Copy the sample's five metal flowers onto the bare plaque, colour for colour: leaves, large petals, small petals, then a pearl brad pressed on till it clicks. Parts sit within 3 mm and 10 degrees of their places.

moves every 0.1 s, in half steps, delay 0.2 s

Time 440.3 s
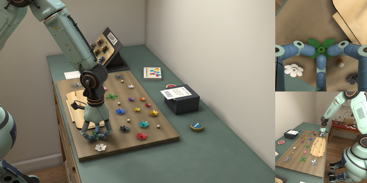C530 R463686490500600500579500561016t500480633i518510632m493504633e410555509

R498432508500470500500
R495440526500466500500i491495495m509495493
R493460544500464500500
R493480564500464500500i492496496m508495494
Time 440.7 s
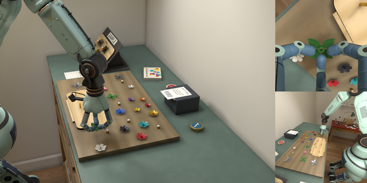C530 R463672493500600500564500577016t500480633i517510633m494504633e402549512

R492492578500464500500t500505498i494496497m507496495
R490498586500464502500
R490500586502464502500
R490502584502464500500i493496496
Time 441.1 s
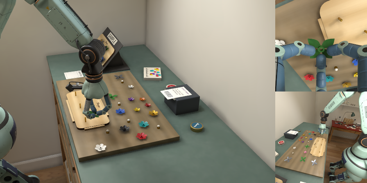C530 R461669506500600499544500590016t500480633i517510633m494504634e398546518

R490504580502468500500
R493508566500478500500t500506497i492495496m508495494
R495512548500490500500
R495508526i491495495m509495493
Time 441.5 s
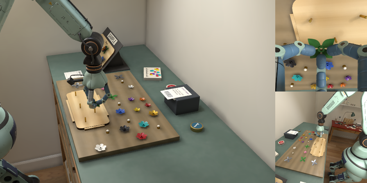C530 R459669524500600500520500598016t500480633i517510633m494504634e397546524

Rt500507496
R500500498502500500500
hold
Rt500505497i493496496m507496494
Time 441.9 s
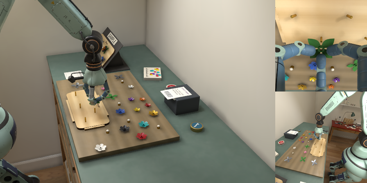C530 R459671529500600500518500598015t500480633i517510633m494504634e397546525

R500502502
R502516502
R504530502
R504532502
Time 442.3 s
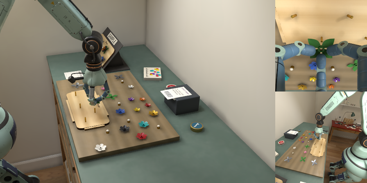C530 R459671529500600500518500598015t500480633i517510633m494504634e398546525

R502526502
R502520502
R500516500
hold
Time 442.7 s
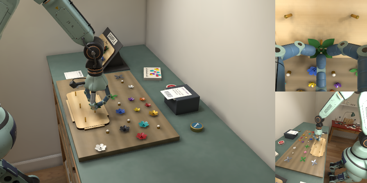C530 R459678529500600500518500598015t500480633i517510633m494504634e402549526

R500504500
hold
hold
R500508500
R500518500
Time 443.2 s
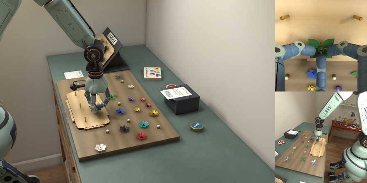C530 R459679529500600500518500598015t500480633i517510633m494504634e403550526

R500520500
R502518500
Rt500503498i496498497m502499496
R500504500t500498499i501501499m491505499
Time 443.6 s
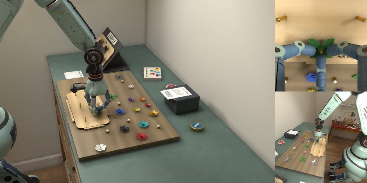C530 R459683529500600500518500598015t500480633i517510633m494504634e406551526

Rt500494500i505503500m485509499
Rt500493500i506503500m483510499
Ri506503500m489506500
Ri502501500
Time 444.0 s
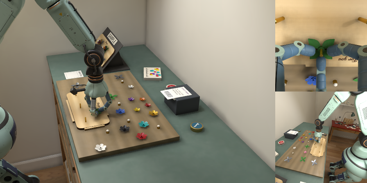C530 R459684529500600500518500598026t500477633i519511633m485509633e406552526

Rm499500500
hold
Rt500501500
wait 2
R500476500
R500454502500502500500t500497500i502501500m498501500
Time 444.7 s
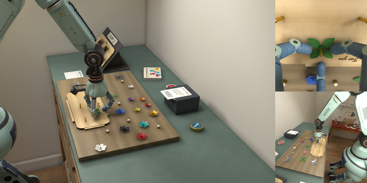C530 R459684529500600500518500598036t500474632i523513633m477513632e406552526

R504444512500508500500
R509448524500514500500t500498500
R517468538500524500500m499501500
R523488546500532502500
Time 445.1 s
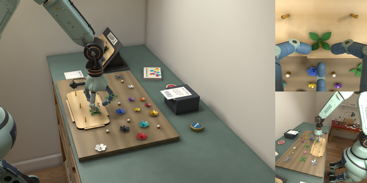C530 R460674531500600500522500598040t500472633i524514633m476514632e399547526

R525498551500534502500
R525500551500534500500
R523500550500534500500
R523502552502534500500
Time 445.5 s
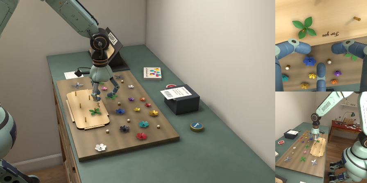C530 R465672541500600500544501590041t500472633i524514633m475514632e402550530

R523502550502534500500
R523500550500532500500
R523506550500532500500
R521516544500528500500
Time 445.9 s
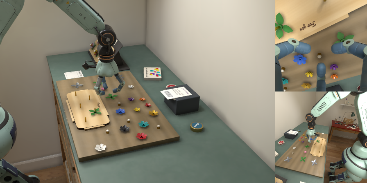C530 R471672554500600500568501574041t500472633i524514633m475514632e406553535

R517526536500518498500
R511530526
R506520514
hold
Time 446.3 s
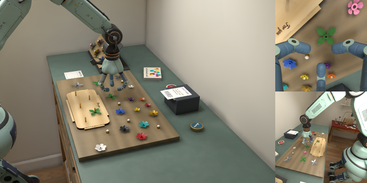C530 R474676562500600499577501563041t500472633i524514633m475514632e411558539

hold
hold
R500516500
R500530500500498500500
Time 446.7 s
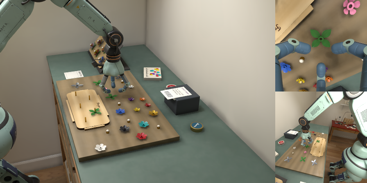C530 R475677563500600500577500563041t500472633i524514633m475514632e411559540

R500532500
R500526500
R500524500
R500520500
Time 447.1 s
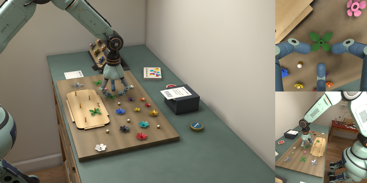C530 R475683563500600500577500564041t500472633i524514633m475514632e414562541

R500512500
hold
hold
Rt500506500i496497500m504498500
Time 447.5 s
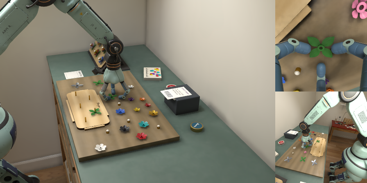C530 R475687563500600500577500564041t500472633i524514633m475514632e415563541

hold
Ri495497500m504498500
Rt500503500i495498500m504498500
Ri495498500m504498500
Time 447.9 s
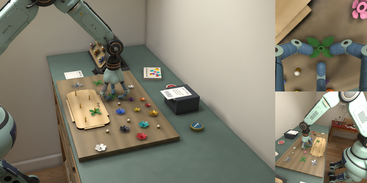C530 R475687563500600500577500564032t500477632i521512633m479512632e415563541

Rt500497500i500500499m504497500
Rt500497500m504497500
Rm504497500
Ri501500500m504498500
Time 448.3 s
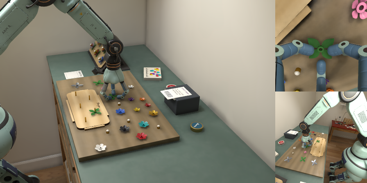C530 R475687563500600500577500564028t500476633i519511632m483510632e415563541

Rm504498500
Rm504498500
Rm504498500
Rm504498500
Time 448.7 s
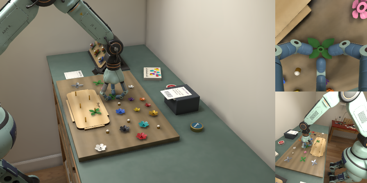C530 R475687563500600500577500564025t500475633i519511632m488507633e415563541

Rm504497500
Rm504497500
Rm504497500
Rt500503500m501500499
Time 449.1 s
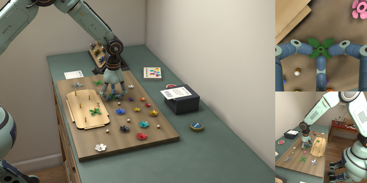C530 R475687563500600500577500564021t500475633i519511632m492504633e415563541

Rt500505499i496498499m503499498
Rt500506498i495497498m504498496
hold
Ri495498498m506497496
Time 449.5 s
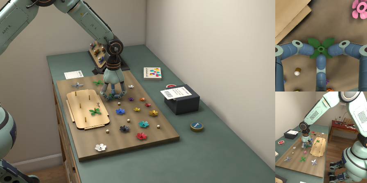C530 R475686563500600500577500564017t500479632i519510632m493504633e415563541

Rt500504499i494497498
Rt500505498i494497497m507496495
Rt500506498i493496497
Rt500506497i492496496m508495494
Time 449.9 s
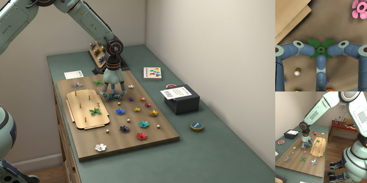C530 R475686563500600500577500564016t500480632i518510632m494504633e415563541

R500498500t500504498i494497497m506496495
R500484500500496500500t500505498
R500464498502490500500m507496495
R498442498502480500500
R492432496500472500500
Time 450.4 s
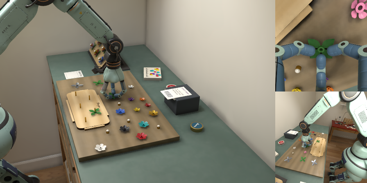C530 R475683563500600500574500567016t500480633i518510632m494504633e413561540

R480438486498468500500
R465456471500468502500
R447478457500468502500
R435492449500466500500
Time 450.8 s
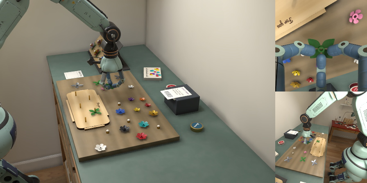C530 R470670559500600500558500582016t500480633i518510633m494504634e405553537

R431500447500466500500t500505497i493496496m508495494
R429500444498466500500t500506497i492495496
R431502447498468500500i491495495m509495493
R435504449500470502500t500507497
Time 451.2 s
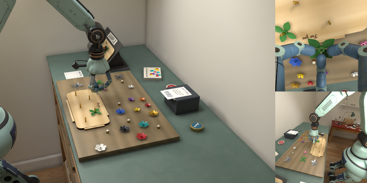C530 R456669548501600500535500594016t500480633i518510633m494504634e395545531

R449508461500480502500
R463512471
R480510484t500505497i493496496m507496494
hold
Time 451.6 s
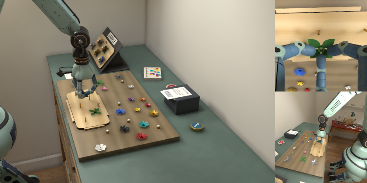C530 R444671539500600501520499598015t500481633i517511633m494504634e388541528

hold
hold
R500514500
R500530500
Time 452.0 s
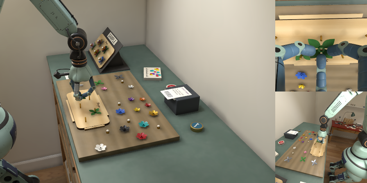C530 R443671538500600500520500598015t500481633i517511633m494504634e388541527

R502532500
R500526500
R500520500
R500516500
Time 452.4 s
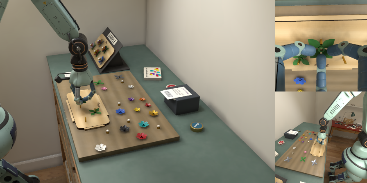C530 R444677538500600500520500598015t500481633i517511633m494504634e393544528

R500508500
R502504500
hold
hold
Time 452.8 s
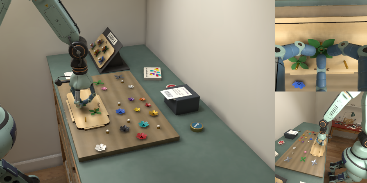C530 R443679538500600500520500598015t500481633i517510633m494504634e394545529

Rt500506497i492495496m508495494
R502504500t500507496i491494495m509494493
R502512500
R502518500
R502520500m509494492
R502516500t500506496i491495495m508495493
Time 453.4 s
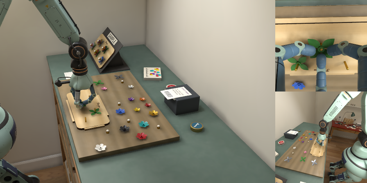C530 R443681538500600500520500598015t500480633i518510633m494504634e396546529

Rt500502498i496498497m500500496
Rt500496499i502501499m489506498
Rt500494500i505503500m484509499
Rt500493501i506503501m482510500
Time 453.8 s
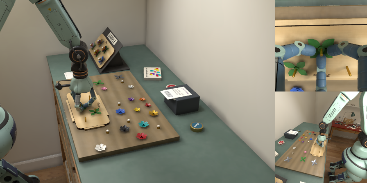C530 R443684538500600500520500598015t500480633i517510633m494504633e398547529

Ri505503500m490506500
Rt500499500i502501500m496502500
hold
hold
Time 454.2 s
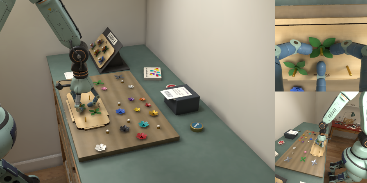C530 R444684538500600500520500598037t500474633i523513633m477513632e398547529

hold
R500478500
R500456504t500497500i502501500m498501500
R504444522500498500500
R509446546500496500500t500498500
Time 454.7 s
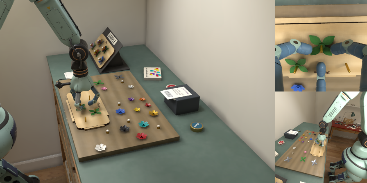C530 R444679538500600500520500598038t500473633i523514633m477513632e394544529

R515466570500494500500
R518490586500492502500
R522500596500490502500
R522500598500492500500
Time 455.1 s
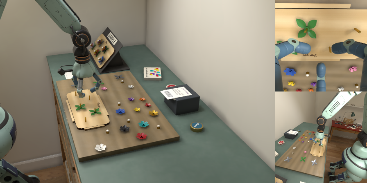C530 R447671555500600500515500599041t500471633i525514633m475514632e391544532

R522500594502492500500
R522500594502492500500
R520500596502492500500
R520502596502492500500
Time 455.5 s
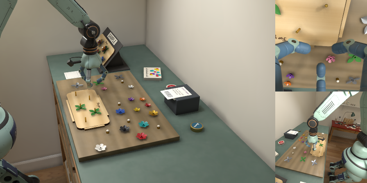C530 R451671573500600499510501600041t500471633i525514633m475514632e397549541

R520508594502492500500
R520516586502492500500
R515526560
R507530532
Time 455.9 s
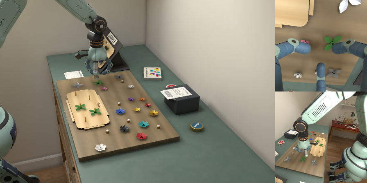C530 R456673594499600500504501600041t500471633i525514633m475514632e402556552

R502520514
hold
R502500500500500498500
hold
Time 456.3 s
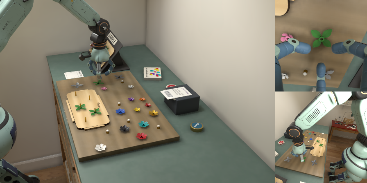C530 R457677598499600500503500600041t500471633i525514633m475514632e404560555

hold
R498516500500498500500
R498530502500494500500
R498532502
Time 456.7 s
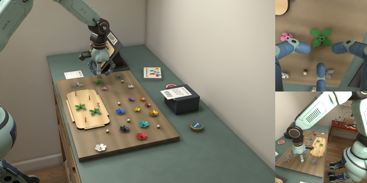C530 R457679598500600500503500600041t500471633i525514633m475514632e405560556

R498528502500498500500
R498524500
R500520500
R500512500
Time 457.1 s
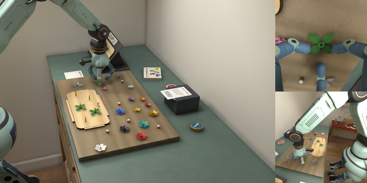C530 R456685599500600500500500600041t500471633i525514633m475514632e407563558

hold
hold
Rt500506500i496497500m504498500
hold
Rt500505500i496498500m504498500
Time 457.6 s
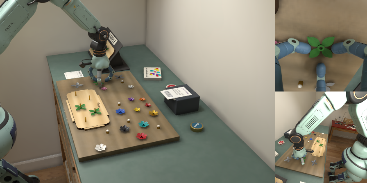C530 R456687599500600500500500600041t500472633i525514633m475514632e407564558

Rt500503500i495498500m504498500
Rt500498500i499500500m504498500
Rm504498500
Ri501500500m504498500
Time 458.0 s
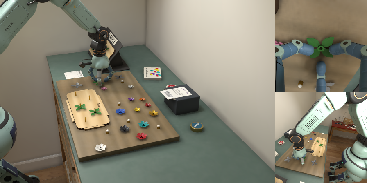C530 R456686599500600500500500600030t500477633i520512633m481511632e407564558

Rm504498500
Ri501500500m504498500
Rm504497500
Rm504497500
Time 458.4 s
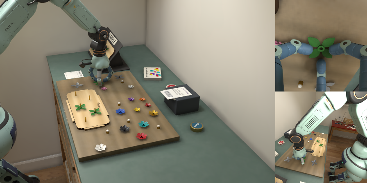C530 R456687599500600500500500600028t500475633i521512633m485509632e407564558

Rm504497500
Rm504498500
Rm504498500
Rm504498500
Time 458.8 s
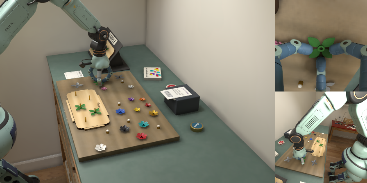C530 R456687599500600500500500600025t500475633i521512633m489506633e407564558

Rm504498500
Rm504498500
Rt500504499i496498498m502499498
Rt500507498i493496497m504498496
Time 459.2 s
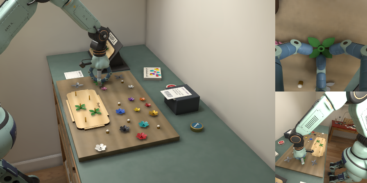C530 R456687599500600500500500600022t500475633i521512633m494504633e407564558

Rm504498496
Rt500504499i496498498
Rt500503499m504498496
Rm504497496
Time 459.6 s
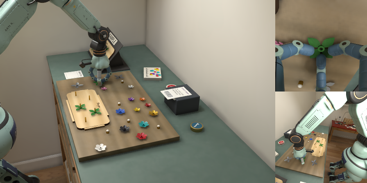C530 R456686599500600500500500600018t500478632i519511632m494504633e407564558

hold
hold
R500480500
R500456498500502500500
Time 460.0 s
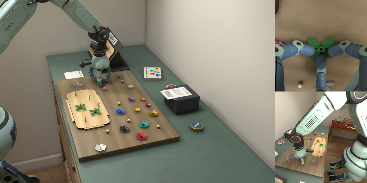C530 R456686599500600500500500600018t500479632i519511632m494504633e407564558

R494432492500508500500
R486420480500512500500
R471440453500512500500i496499499m505497495
R456470427500512500500
